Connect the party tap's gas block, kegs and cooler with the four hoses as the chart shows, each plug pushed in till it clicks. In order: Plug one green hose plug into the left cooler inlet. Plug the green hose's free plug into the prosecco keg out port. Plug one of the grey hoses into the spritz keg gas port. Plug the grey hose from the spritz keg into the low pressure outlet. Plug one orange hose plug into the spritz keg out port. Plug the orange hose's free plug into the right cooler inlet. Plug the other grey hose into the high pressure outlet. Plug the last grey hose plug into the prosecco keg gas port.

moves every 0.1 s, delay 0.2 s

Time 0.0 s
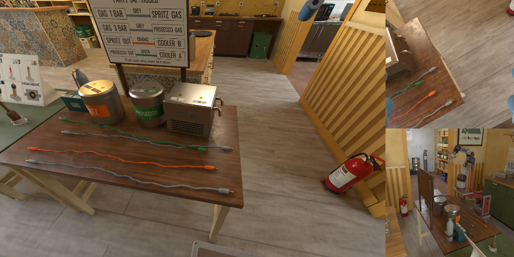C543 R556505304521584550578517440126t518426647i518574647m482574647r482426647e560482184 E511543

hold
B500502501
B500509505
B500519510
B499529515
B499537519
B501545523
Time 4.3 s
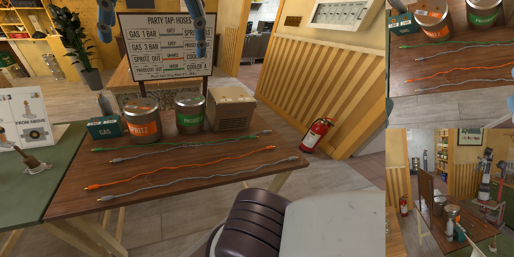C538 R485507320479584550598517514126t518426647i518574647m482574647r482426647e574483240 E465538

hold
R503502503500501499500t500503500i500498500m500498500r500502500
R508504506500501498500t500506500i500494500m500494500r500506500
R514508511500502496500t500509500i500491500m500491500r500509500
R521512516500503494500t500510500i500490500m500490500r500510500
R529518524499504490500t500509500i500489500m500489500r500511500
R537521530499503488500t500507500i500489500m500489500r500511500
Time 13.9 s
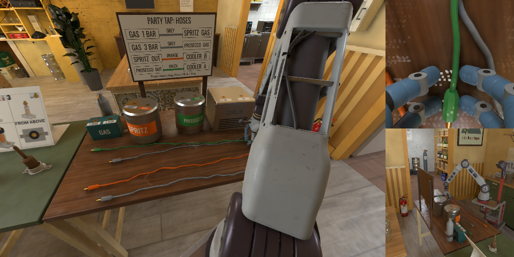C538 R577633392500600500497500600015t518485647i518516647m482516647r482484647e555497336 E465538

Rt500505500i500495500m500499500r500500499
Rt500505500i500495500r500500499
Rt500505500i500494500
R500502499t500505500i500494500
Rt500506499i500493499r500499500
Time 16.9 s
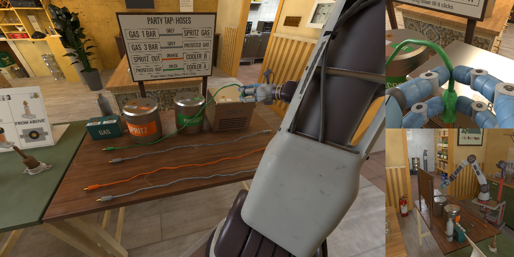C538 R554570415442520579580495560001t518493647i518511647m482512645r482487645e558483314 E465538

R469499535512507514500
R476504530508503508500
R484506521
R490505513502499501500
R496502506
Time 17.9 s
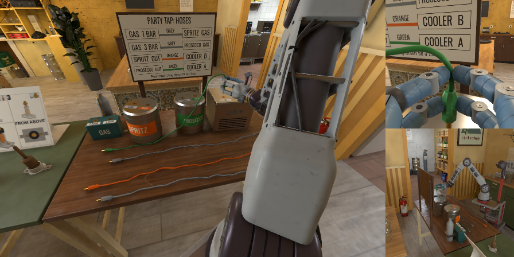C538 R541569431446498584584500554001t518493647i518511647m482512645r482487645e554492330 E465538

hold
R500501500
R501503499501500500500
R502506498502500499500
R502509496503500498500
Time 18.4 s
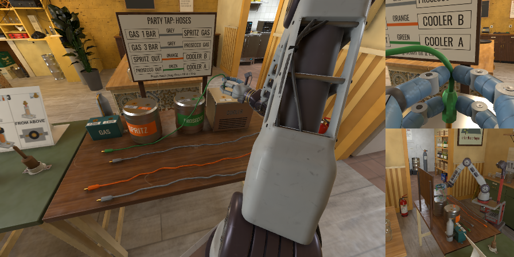C538 R541570431446497584584500554001t518493647i518511647m482512645r482487645e555492331 E465538

R502510496504500498500
R502510497503500498500
R501510499
R500510499
R500511500
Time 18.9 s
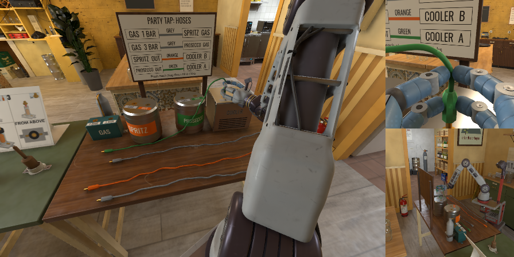C538 R542575430446495584584495553001t518493647i518511647m482512645r482487645e557496334 E465538

R500511500
R500512500500500500500
R500513500
R500515500
R499517500
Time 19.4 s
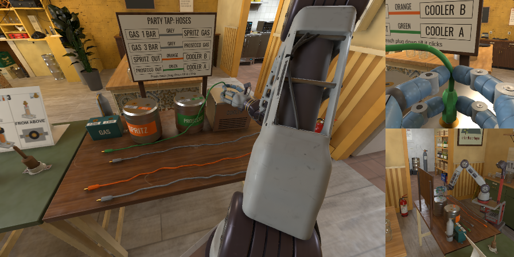C538 R542579430446493584584494553001t518493647i518511647m482512645r482487645e558499337 E465538

R499515500
R499516500
hold
R500514500
R500509500
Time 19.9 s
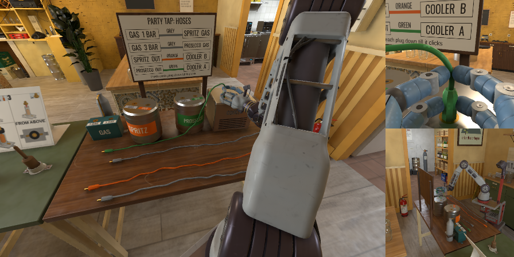C538 R542580430446492584584494553001t518493647i518511647m482512645r482487645e559501339 E465538

R500504499
R500503499
hold
hold
hold
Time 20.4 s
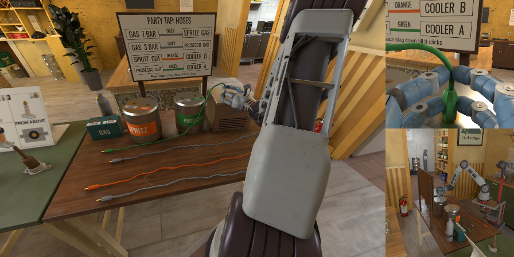C538 R542580430446494584584494553001t518493647i518511647m482512645r482487645e559499338 E465538

hold
R500502499t500531479i500456468m500460472r500539474
R500500499t500511491i500478487m500480489r500519490
Rt500485499i500508498m500508500r500493500
R500500499t500477500i500520500m500518501r500483502
R503499495t500475500i500525500m500521501r500480501
R506497490499502500500t500485500i500518501m500516501r500485501
R512495481498504501500t500496500i500507500m500506500r500494500
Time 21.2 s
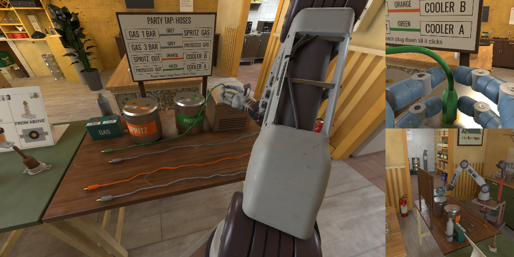C538 R542580429446495584584494553027t518477646i518520646m482522646r482478646e559499337 E465538

R517494472496505502500
R523492460495507502500i500499500m500499500r500501500
R523490450495508501500t500501500
R513488442496505496500m500499500
R496488440497498491500
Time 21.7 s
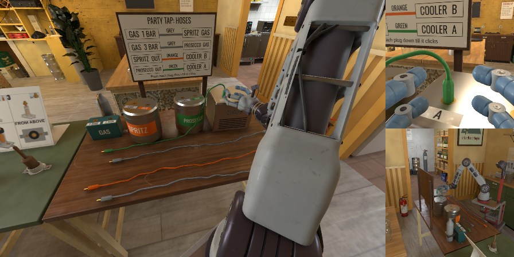C538 R551577415455499589589499545047t518469647i518532646m482532646r482468646e561490323 E465538

R471489450500489487500
R451493465502481484500
R438496480504474481500
R434497488507470479500
R435499493510467478500
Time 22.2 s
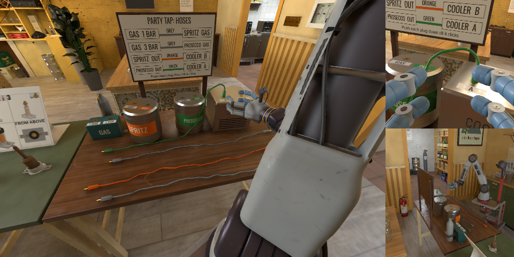C538 R535572389439511579576479562046t518469646i518531646m482531646r482469646e553479307 E465538

R439499494512466478500
R443500495514467479500
R445499495515467480500
R448500495517467480500
R450500494518468481500
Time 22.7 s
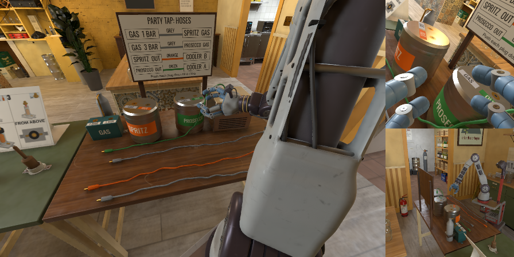C538 R503572384412528538518444581046t518469646i518531646m482531646r482469646e542477309 E465538

R452500495518468483500
R453500495519468484500
R454501496520469485500
R455500495521469486500
R455500496521469486500
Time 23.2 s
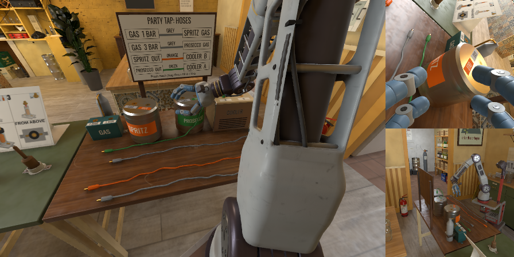C538 R478573380413550500456424549046t518469646i518531646m482531646r482469646e530478311 E465538

R455500496522469487500
R455500497522468489500
R455500497522468489500
R454500497522469490500
R453499497523469491500
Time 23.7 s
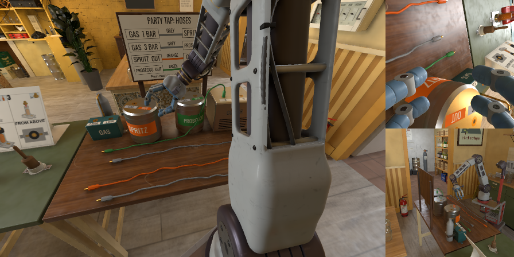C538 R458574378432570480430429491046t518469646i518531646m482531646r482469646e517479313 E465538

R451500498523469492500
R449500497523468492500
R447502497523468492500
R445506498523468493500
R443515498522468492500
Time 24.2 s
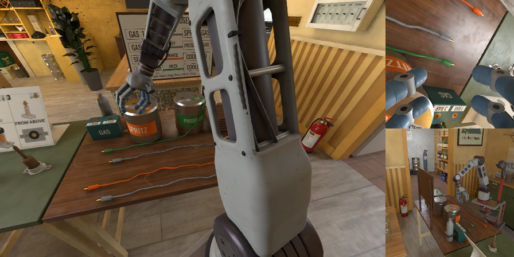C538 R430575377460590482449462423046t518469646i518531646m482531646r482469646e501482313 E465538

R444526498520468491500
R451542499517469489500
R462554500514471488500
R475560501511475488500
R486559501508479489500
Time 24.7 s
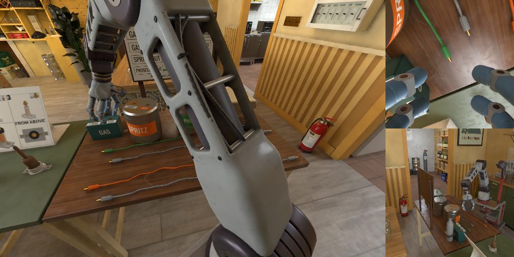C538 R405592377483599496499496400046t518469646i518531646m482531646r482469646e479495318 E465538

R494552501504486491500
R498541501501493493500
R500527501500497496500
R500517500499499498500
R501507500
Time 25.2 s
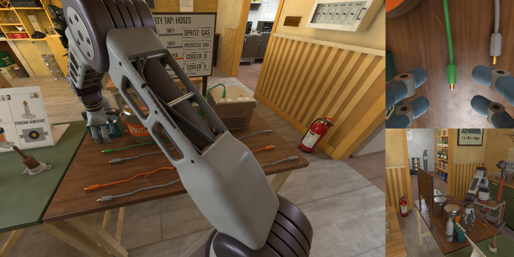C538 R401616377499600501522501402046t518469646i518531646m482531646r482469646e466508323 E465538

R501503500
hold
hold
R500502500t500501500i500499500m500499500r500501500
R499506500t500505500i500496500m500495500r500505500
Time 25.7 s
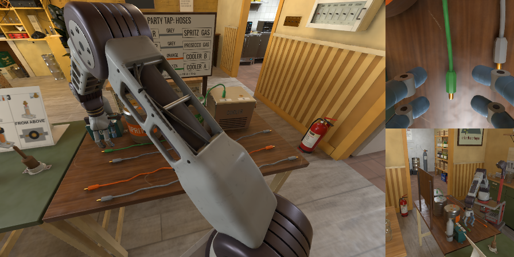C538 R401618377499600500522500402046t518469646i518531646m482531646r482469646e465510324 E465538

R500511499500501500500
R500515499t500505500i500496500m500495500r500505500
R500520498500502499500t500505500i500496500m500495500r500505500
R500524498i500496500m500495500r500504500
R500523499i500496500r500504500
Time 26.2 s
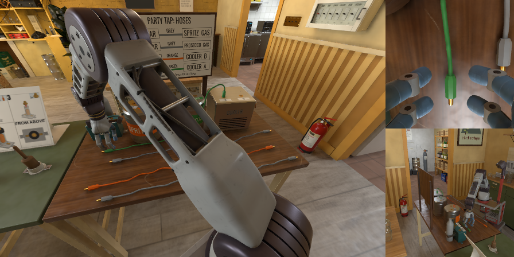C538 R401626376500600500520500402034t518476646i518526646m482525646r482475646e463512325 E465538

R500519500t500503499i500496499m500496499r500504499
R500513500t500510497i500486496m500486496r500515496
R500507499t500500501i500499500m500500501r500500501
R500503500m500503501r500497501
R500502500t500495502m500507502r500493502
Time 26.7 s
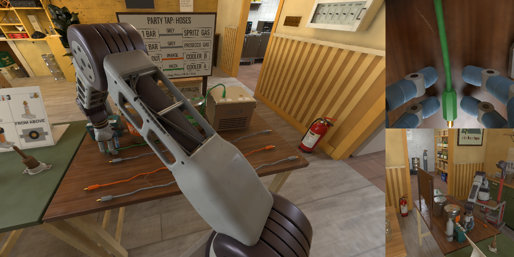C538 R401633376500600500520500402020t518482646i518518645m482517645r482483645e461516326 E465538

hold
Rt500498500
Rt500501500i500500501m500499500r500501500
Rt500505500i500496500m500496500r500505500
Rt500505500
Rt500505500i500496500m500496500
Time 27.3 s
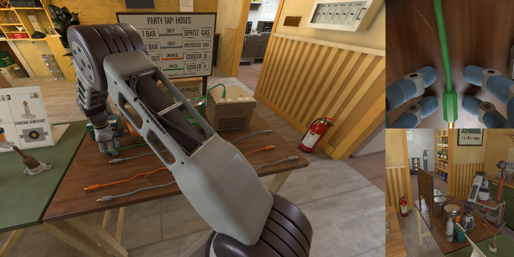C538 R401633376500600500520500402023t518482647i518521646m482519646r482481646e461516326 E465538

Rt500505500i500496500m500496500r500505500
Rt500505500i500496500m500496500
Rt500505500i500496500m500496500r500505500
Rt500505500i500496500m500501500r500499500
Rt500505500i500496500m500501500r500499500
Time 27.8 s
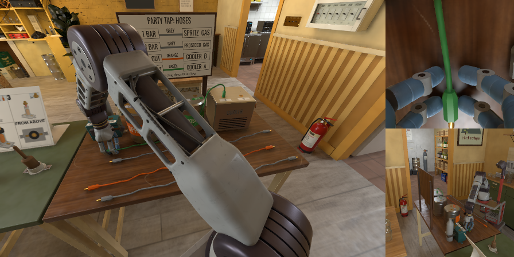C538 R401633376500600500520500402010t518489647i518515646m482515647r482485647e461516326 E465538

Rt500505500i500496501r500499500
Rt500505500i500496500
Rt500505500i500495500
Rt500507499i500494500
Rt500508499
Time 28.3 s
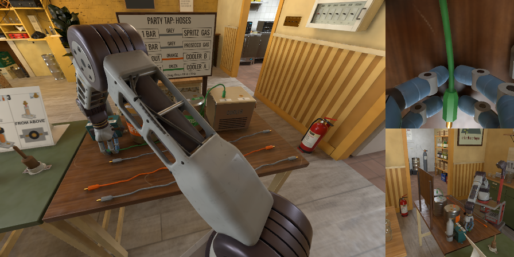C538 R401633377500600500520500402004t518492648i518512647m482516647r482484647e461516326 E465538

Rt500505499i500495499
Rt500517491i500478489m500481492r500520492
Rt500529481i500461475m500464480r500537479
Rt500538472i500451460m500454467r500546466
R500502499i500452461r500544467
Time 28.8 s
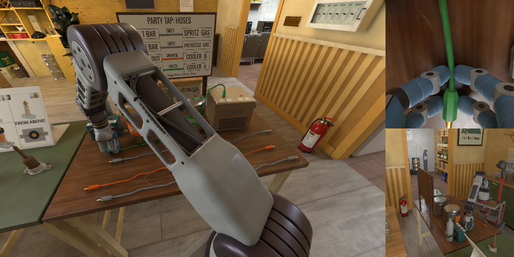C538 R401633377500600500520500402001t518494648i518511647m482514646r482488646e461516326 E465538

R501497499500501501500i500452462m500455468
R501490499501501501500r500543468
R502477501502500501500
R502467502504498500500
R504455502509494498500
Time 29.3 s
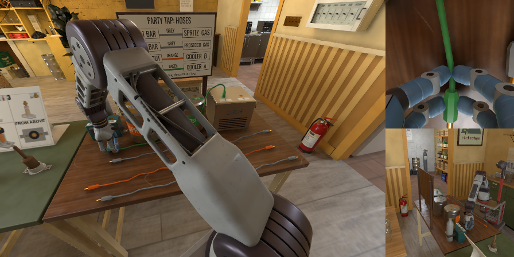C538 R402626377499600502520503402001t518494648i518511647m482514646r482488645e463513325 E465538

R505447502513491496500
R508439503517488493500
R513438505520488490500
R519438507522488488500
R526442509522489486500
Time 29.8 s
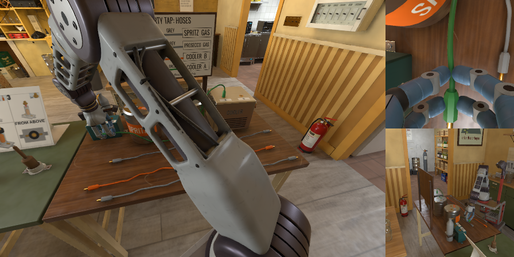C538 R407597379507595531539526412000t518494648i518510647m482514646r482488645e471497312 E465538

R533448512523490484500
R540455514523490482500
R544464515522491481500
R547472516521492479500
R549481518520492478500
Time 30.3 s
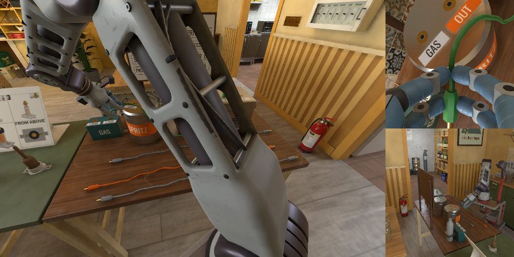C538 R427572387523571567564541435000t518494648i518510647m482514646r482488645e482485300 E465538

R552486519519491477500
R554491520518491476500
R556493520517491476500
R559495522516491477500
R562495524515491478500
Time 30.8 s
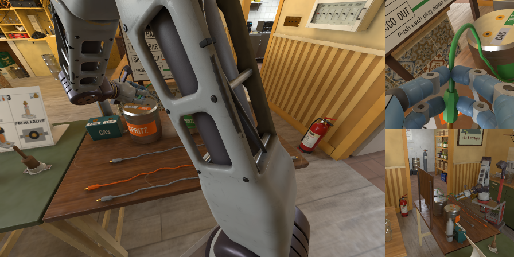C538 R455565398531534589587526459000t518494648i518509646m482513645r482488645e490481299 E465538

R562497527512492481500
R560499529510493484500
R558501533509495487500
R554504537508496489500
R547507541507498492500
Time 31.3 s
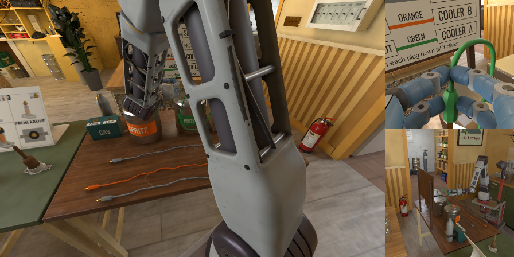C538 R484563412526509596596507474000t518494648i518509646m482513645r482488645e500480308 E465538

R539510541506499494500
R528511538504500497500
R518510532502502499500
R509508523
R504506514501502500500
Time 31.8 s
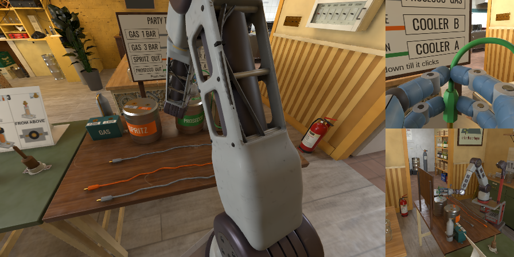C538 R502568433526498597597500474000t518494648i518509646m482513645r482488645e505488325 E465538

hold
hold
hold
R500500500
hold
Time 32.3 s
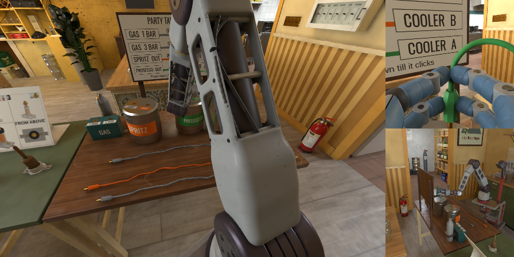C538 R503569435527498596596501473000t518494648i518509646m482513645r482488645e505490329 E465538

hold
hold
R500502500
R500504499500500499500
R499507498498500498500
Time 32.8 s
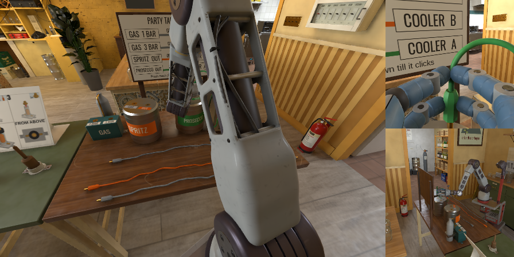C538 R503570435527498596596501473000t518494648i518509646m482513645r482488645e505490329 E465538

R499508497497500497500
R499509497497500497500
R499510498498500497500
R500511498
R500511499
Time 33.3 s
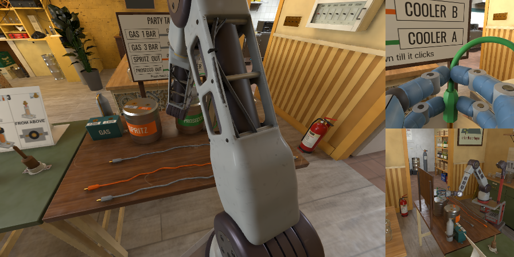C538 R502574434527500596596495473000t518494648i518509646m482513645r482488645e504492330 E465538

R500511499
R500510499
R500512499
R500514500
R500515500
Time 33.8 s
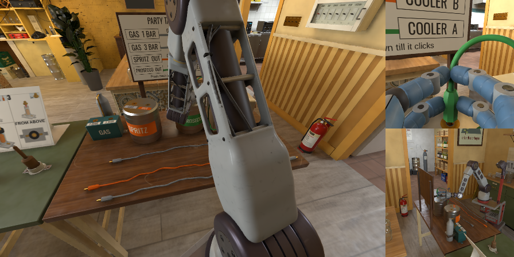C538 R502578434527499596596495473000t518494648i518509646m482514645r482488645e502495333 E465538

R500517500
R500515500
R500516500
hold
hold
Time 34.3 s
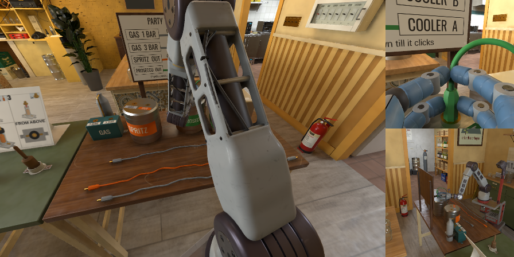C538 R502580434527497596596495473000t518494648i518509646m482514645r482488645e501497336 E465538

R501509500
R501504500
R501504500
R500504500
hold
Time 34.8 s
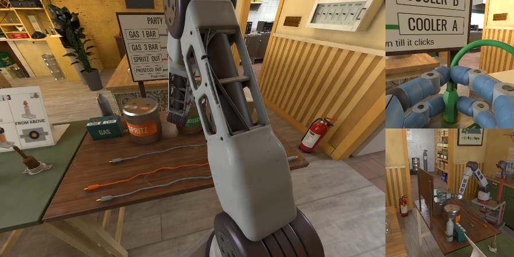C538 R502580434527499596596495473000t518494648i518509646m482514645r482488645e502496335 E465538

hold
hold
hold
hold
hold
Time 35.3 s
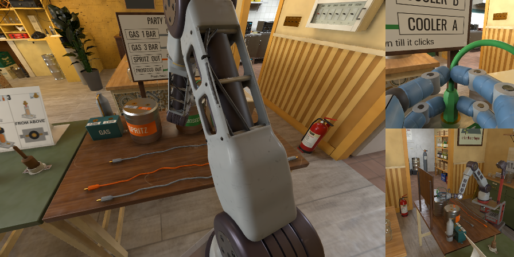C538 R502580434527499596596495473000t518494648i518509646m482514645r482488645e502496335 E465538

hold
hold
hold
hold
hold
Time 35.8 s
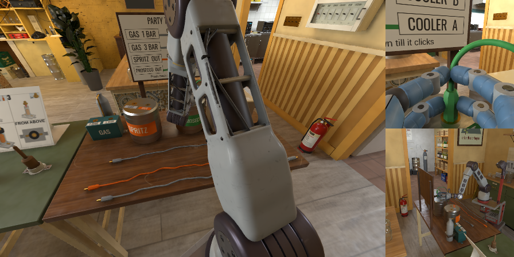C538 R502580434527499596596495473000t518494648i518509646m482514645r482488645e502496335 E465538

hold
hold
hold
hold
hold
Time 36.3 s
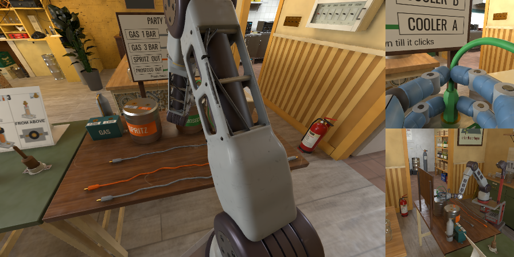C538 R502580434527499596596495473000t518494648i518509646m482514646r482488645e502496335 E465538

hold
hold
hold
hold
hold
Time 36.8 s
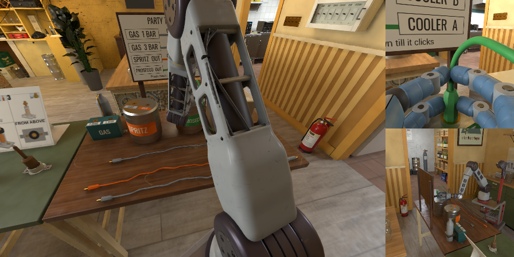C538 R502580434527499596596495473000t518494648i518509646m482514646r482488645e502496335 E465538

hold
hold
hold
hold
hold
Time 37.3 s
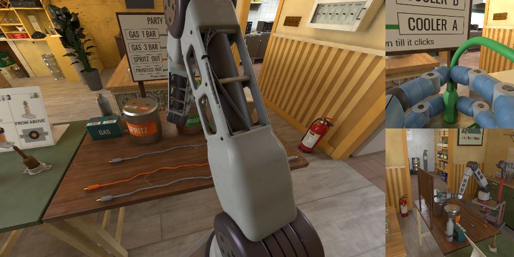C538 R502580434527499596596495473000t518494648i518509646m482514646r482488645e502496335 E465538

R500502500
R500500500t501529480i500462472m500462476r500537476
Rt501505493i500487491m500485492r500513492
R500500500t501481498i500515499m500511500r500488500
R499498496499499500500t501475499i500523500m500517501r500481501
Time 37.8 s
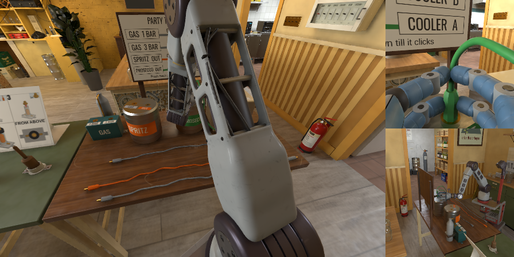C538 R502580433527500596596495473001t518492647i518508645m482514645r482487645e502495334 E465538

R497496490499498500500t500474500i500527502m500520501r500479501
R495492479498497500500t500488500i500517501m500513501r500487501
R492490470498497499500t500498500i500505500m500505500r500496500
R489484458498496500500i500499500m500500501
R487483449497496502500i500498501
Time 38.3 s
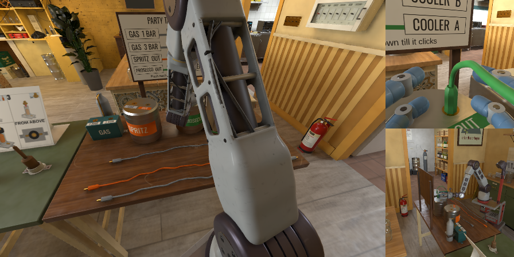C538 R500577426523502597597494477050t519467646i518533646m482532646r482468646e502490328 E465538

R490478441498499508500m500499500
R496477440498504514500
R514477445500510520500
R533479455501516523500
R548484474502523525500
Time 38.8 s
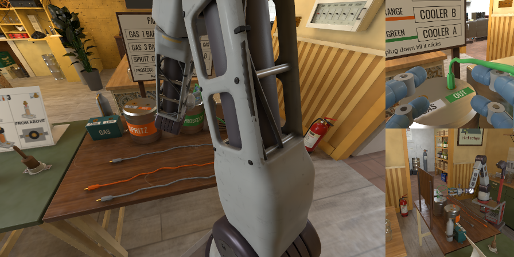C538 R501565394527510596595515472046t519469646i518531647m482531646r482469646e507476301 E465538

R555489492504528526500
R555495505505531526500
R552497509506532526500
R548498511508531526500
R545499511510531525500
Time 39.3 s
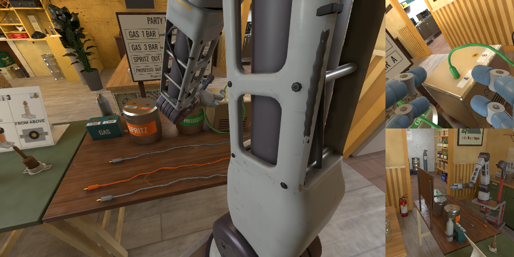C538 R528561391563523574554555437046t519469646i518531647m482531646r482469646e516472293 E465538

R544499511512531525500
R542500510513530525500
R541499510513529524500
R539499510514529523500
R539500510515529522500
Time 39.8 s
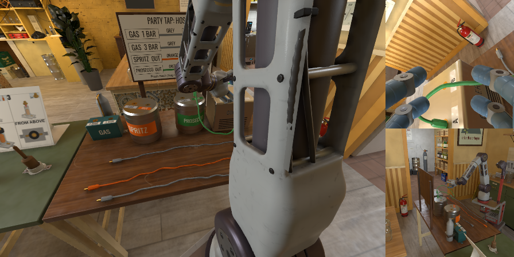C538 R549562395579541545495578438046t519469646i518531647m482531646r482469646e520473299 E465538

R538500509516529522500
R538499510517529522500
R538499510518529521500
R539500511518529520500
R539501511518529520500
